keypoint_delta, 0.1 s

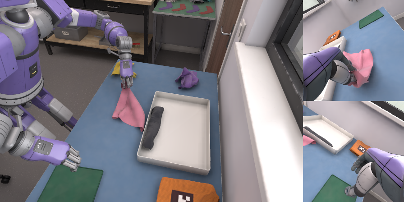R -253 560 308, 1 99 15, 100 0 -6, 46, tips 15 16 125, 21 77 126, 4 77 125, -12 78 122. L -120 667 809, 1 100 -4, -19 4 98, 0, tips 12 -46 124, 22 -51 126, 1 -51 125, -12 -47 122. Base. Camera 762, 2 69 72, 100 -3 0

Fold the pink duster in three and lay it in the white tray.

R500500500495500500504500500t500500500i500499500m500500500r500500500 L500509511497500506504500498t508464479i496524487m503511494r500499500
